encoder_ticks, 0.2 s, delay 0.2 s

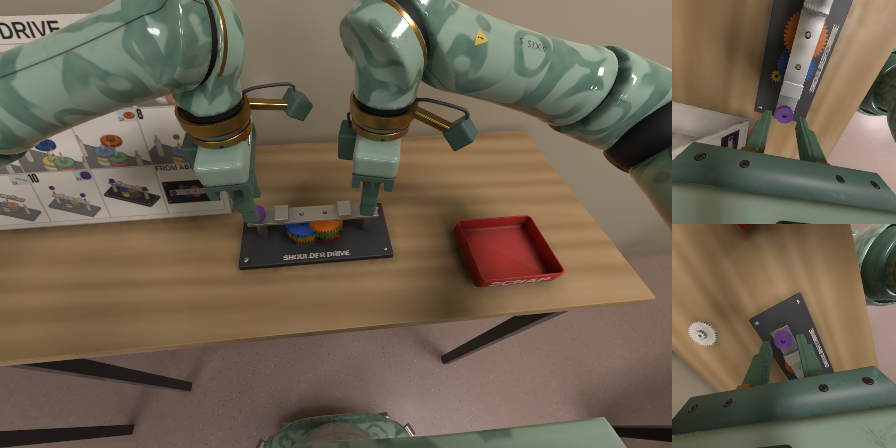R joints 99 26 -74 111 -137 131 141, 459 -77 98, -1 0 -100, -97 24 1, 34. L joints 100 29 -75 113 138 -130 -136, 459 93 102, 0 0 -100, -100 -5 0, 34. Torso joints 201. Base. Camera 201 -6 403, 57 -5 -82, -9 -100 0
3175,2343,1201,3313,484,3537,3648,34,3185,2377,1199,3335,3621,564,497,34,201,0,0,2048

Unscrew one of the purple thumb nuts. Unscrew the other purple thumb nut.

3153,2345,1193,3314,471,3519,3654,34,3147,2380,1200,3344,3578,572,488,34,202,0,0,2048
